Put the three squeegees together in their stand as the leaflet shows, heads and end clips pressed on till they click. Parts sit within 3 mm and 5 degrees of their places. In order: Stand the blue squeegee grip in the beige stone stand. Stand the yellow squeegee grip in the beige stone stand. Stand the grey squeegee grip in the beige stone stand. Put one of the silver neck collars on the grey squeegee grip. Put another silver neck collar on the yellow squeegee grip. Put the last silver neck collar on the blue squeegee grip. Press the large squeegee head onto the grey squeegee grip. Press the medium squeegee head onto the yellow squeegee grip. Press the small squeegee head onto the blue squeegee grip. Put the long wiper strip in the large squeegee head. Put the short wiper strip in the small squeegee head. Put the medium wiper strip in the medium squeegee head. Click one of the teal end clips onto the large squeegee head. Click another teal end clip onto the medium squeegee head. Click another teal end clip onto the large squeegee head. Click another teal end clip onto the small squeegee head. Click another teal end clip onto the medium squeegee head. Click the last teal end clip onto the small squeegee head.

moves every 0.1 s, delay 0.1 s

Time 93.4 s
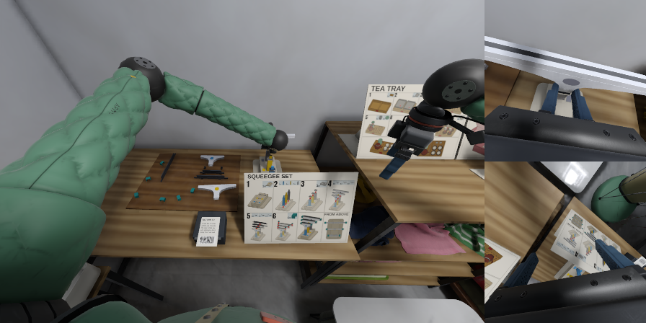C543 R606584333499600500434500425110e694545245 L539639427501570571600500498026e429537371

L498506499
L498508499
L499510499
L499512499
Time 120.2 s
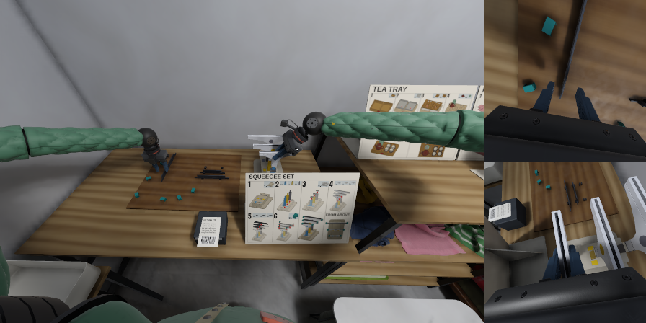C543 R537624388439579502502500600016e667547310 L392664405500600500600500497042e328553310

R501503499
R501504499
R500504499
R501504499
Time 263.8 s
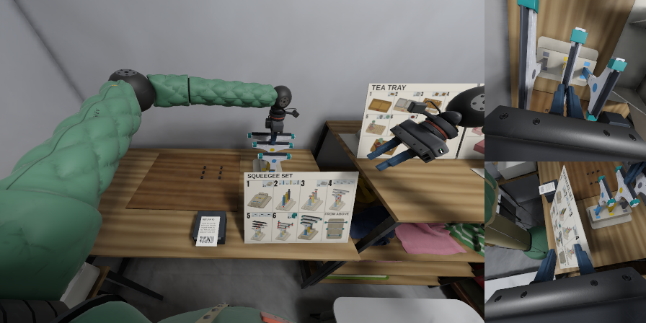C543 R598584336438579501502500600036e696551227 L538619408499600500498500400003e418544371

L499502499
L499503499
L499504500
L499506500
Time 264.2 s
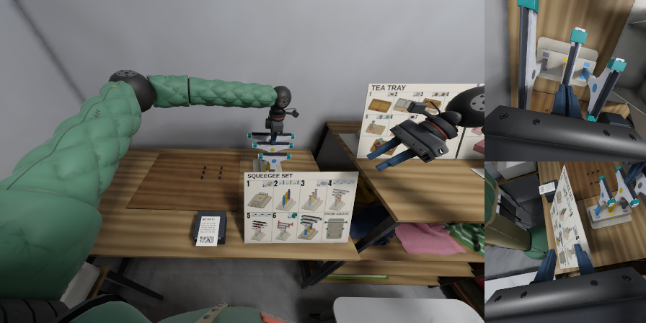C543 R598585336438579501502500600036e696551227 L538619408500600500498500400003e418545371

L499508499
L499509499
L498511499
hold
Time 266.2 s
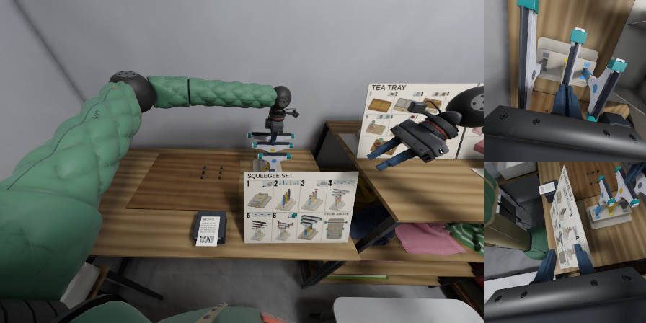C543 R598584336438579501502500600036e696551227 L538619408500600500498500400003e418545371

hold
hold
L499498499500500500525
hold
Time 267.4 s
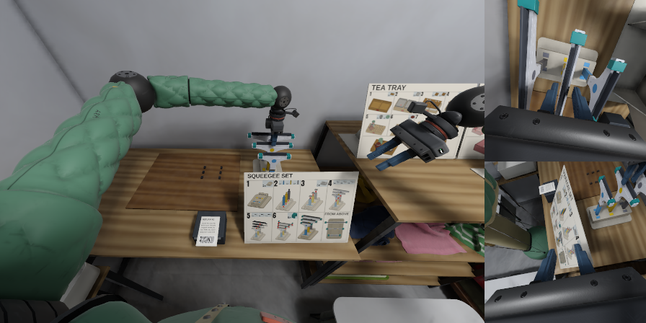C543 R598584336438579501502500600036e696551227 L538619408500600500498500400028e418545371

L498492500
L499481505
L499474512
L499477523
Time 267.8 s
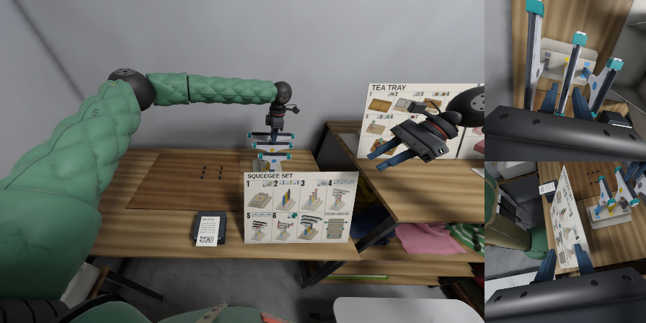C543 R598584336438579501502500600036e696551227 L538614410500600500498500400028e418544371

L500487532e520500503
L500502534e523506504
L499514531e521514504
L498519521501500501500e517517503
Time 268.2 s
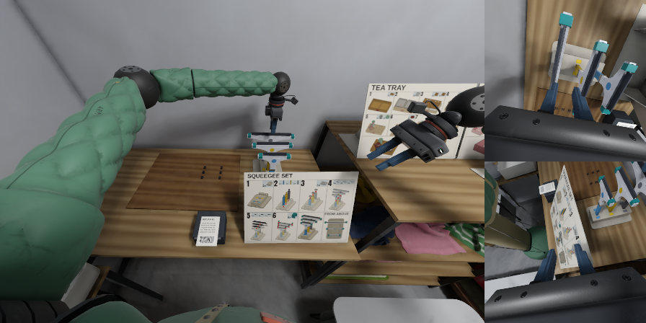C543 R598585336438579501502500600036e696551227 L539612423500600499498499400028e423542371

L498518511e516515503
L499511503501500500500e512509502
L499505500
L499501499
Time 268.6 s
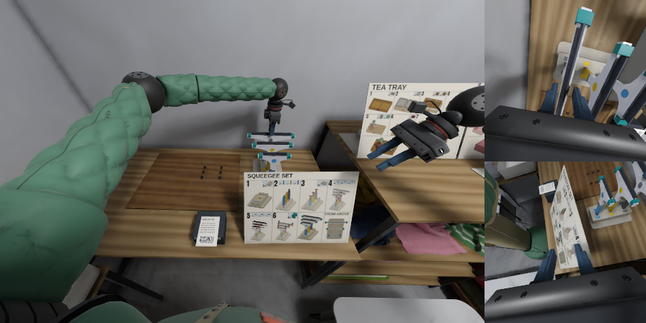C543 R598584336438579501502500600036e696551226 L538618428499600500498500400028e426546371

hold
hold
L499499499500500500472
L499499499
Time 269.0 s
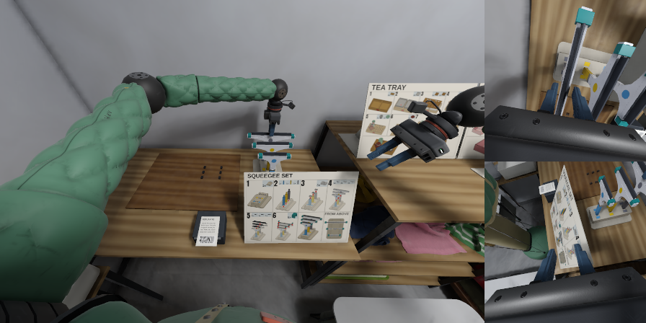C543 R598584336438579501502500600036e696551227 L539619428499600500498500400028e426546372

L499500499500500499500
L499500499
L499501499
L499502499
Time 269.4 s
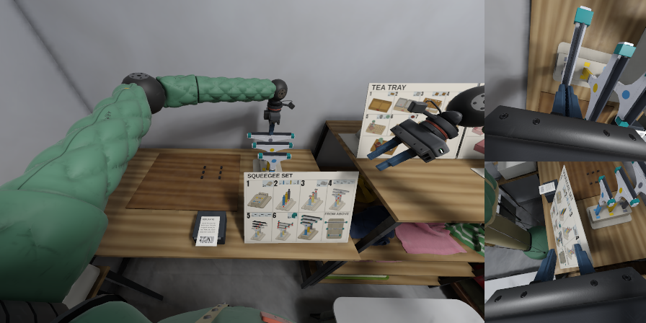C543 R598584336438579501502500600036e696551227 L539619428500600500498500400003e425547372

L499503499
L499505499
L499507499
L499509499
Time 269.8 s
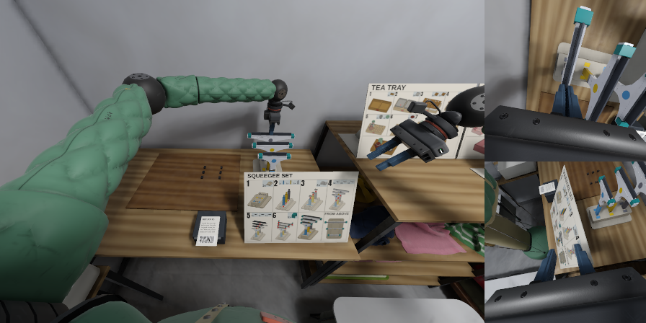C543 R598584336438579501502500600036e696551227 L539619429500600500498500400003e426547372

L499509499
L498510498
hold
L498509499
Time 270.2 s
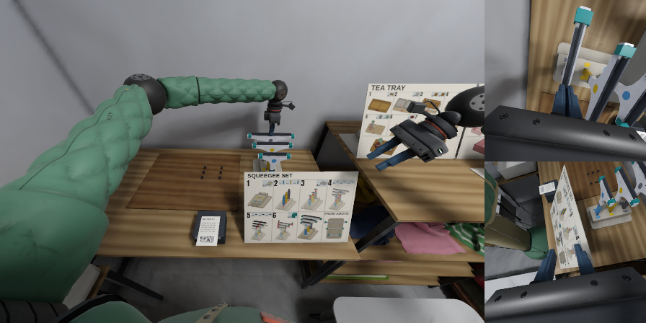C543 R598584337438579501502500600036e696551228 L539620429500600500498500400003e426548373

L499507499
L499506499
L498504499
L498503498
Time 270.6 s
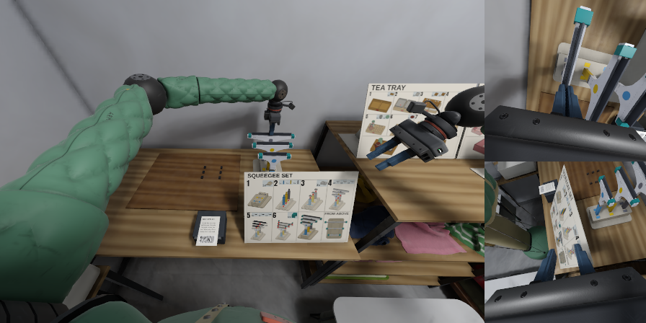C543 R598584337438579501502500600036e696551228 L539619429499600500498500400003e426548372

hold
hold
L499498499
hold
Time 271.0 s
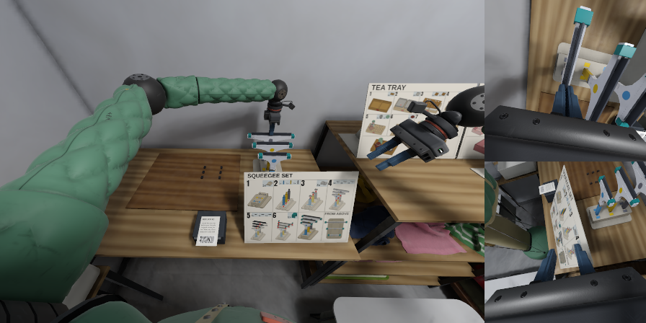C543 R598584336438579501502500600036e696551227 L539619428500600500498500400003e426547372

hold
hold
hold
L498499498500500500540
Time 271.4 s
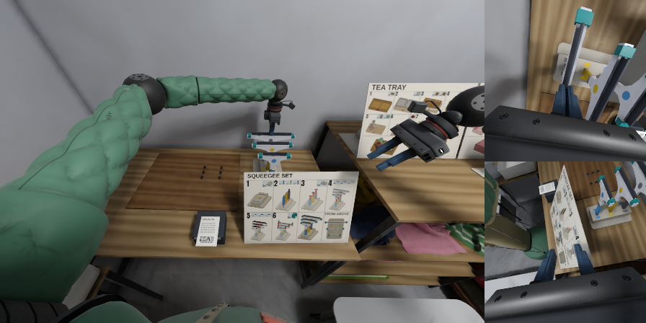C543 R598584336438579501502500600036e696551227 L539619428500600500498500400003e426547372

L498501498500500500540
L498502499500500500540
L499501499500500500540
L499499499500500500540
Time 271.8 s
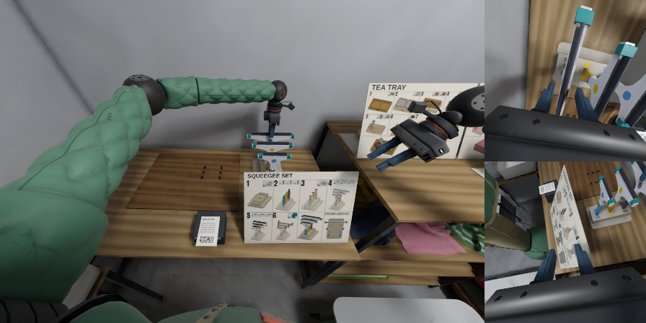C543 R598584336438579501502500600036e696551227 L539620428500600500498500400043e425548372

L499499499500500499540
L499499499500500499540
L499499499500500500520
L499498499
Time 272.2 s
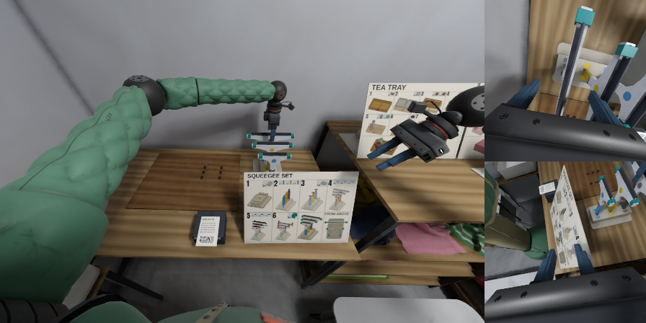C543 R598584336438579501502500600036e696551227 L539620428500600500498500400095e425548372

hold
hold
L499498499
L499496499
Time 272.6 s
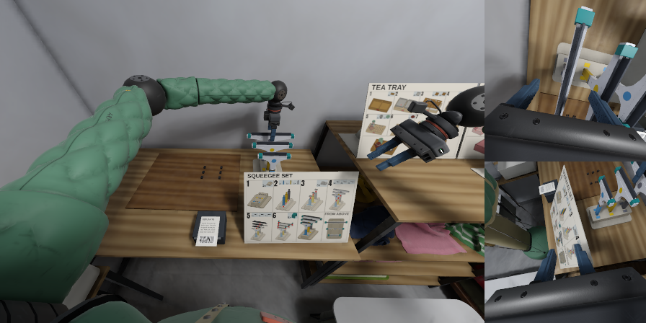C543 R598584336438579501502500600036e696551227 L539620428500600500498500400095e425548372

L499493499
L498487498
L497480496
L496472493e501490499
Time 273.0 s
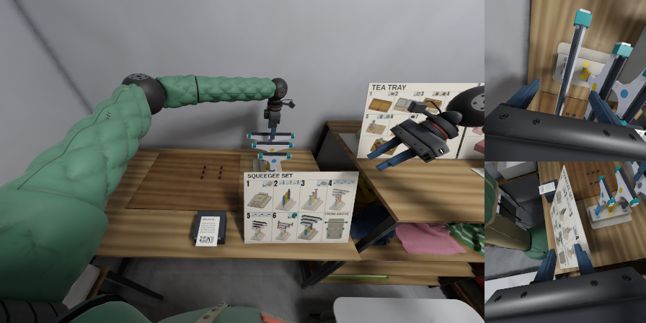C543 R598584336438579501502500600036e696551226 L539617428500600500498500400095e425547372

L493467487e496486498
L488464480e490484497
L484465473e485484496
L482466468e482485495
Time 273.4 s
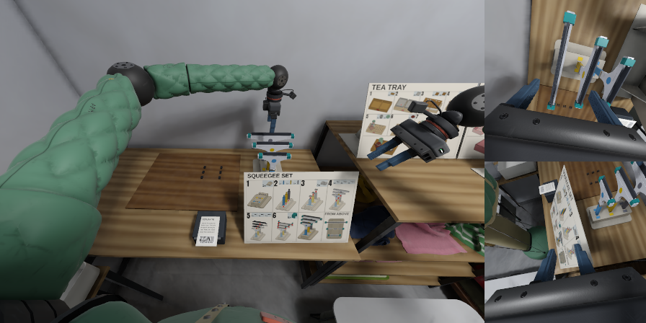C543 R598584336438579501502500600036e696551226 L535603421500600500498500400095e420540370

L481466466e480485494
L482468468e482487494
L484471470e485487494
L486478476e490492496
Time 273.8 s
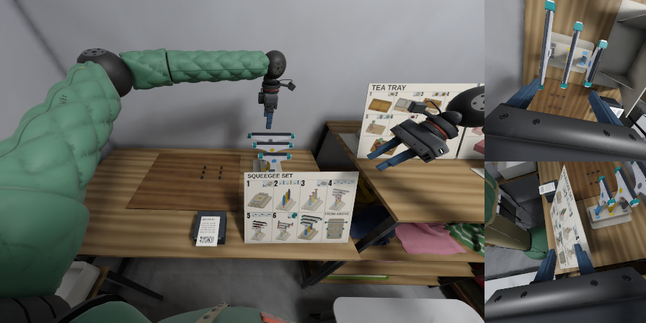C543 R598584336438579501502500600036e696551227 L528590408500600500498500400095e409532367

L490485484
L494490491
L498495495
hold
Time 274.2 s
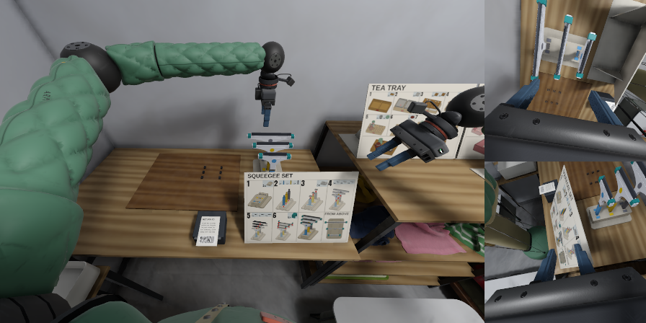C543 R598585336438579501502500600036e696551227 L525584402500600500498500400095e403528365

hold
L498498499
hold
hold
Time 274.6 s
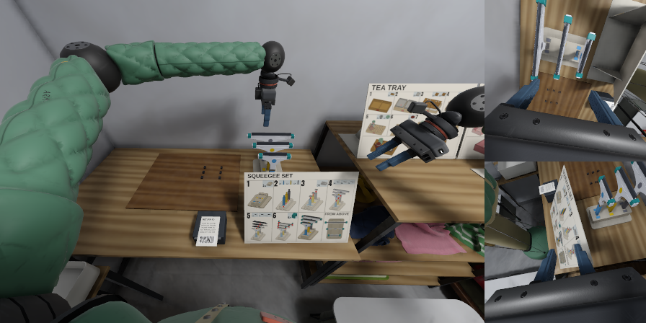C543 R598585336438579501502500600036e696551227 L525584402500600500498500400095e403528365

hold
hold
hold
hold
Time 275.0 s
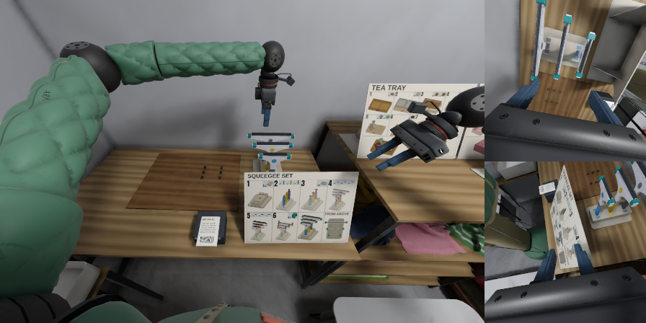C543 R598585336438579501502500600036e696551227 L525584402500600500498500400095e403528365

hold
hold
hold
hold
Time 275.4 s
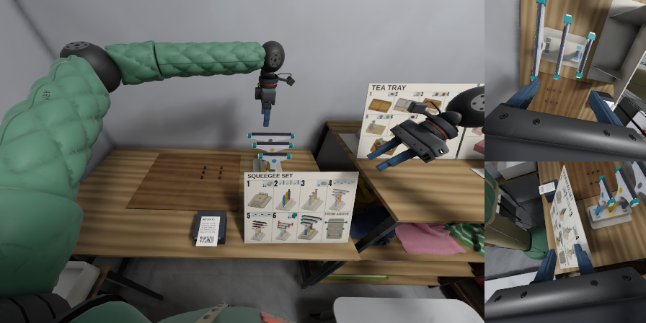C543 R598585336438579501502500600036e696551227 L525584402500600500498500400095e403528365

hold
hold
hold
hold
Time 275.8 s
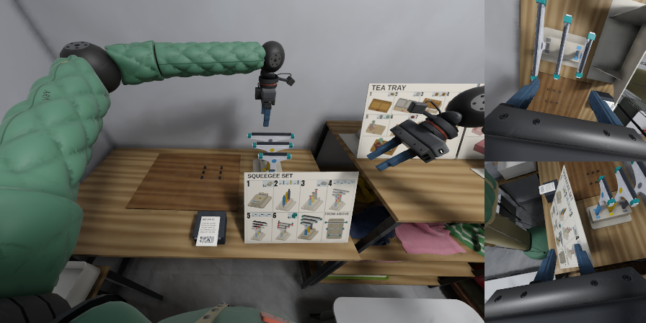C543 R598585336438579501502500600036e696551227 L525584402500600500498500400095e403528365

done
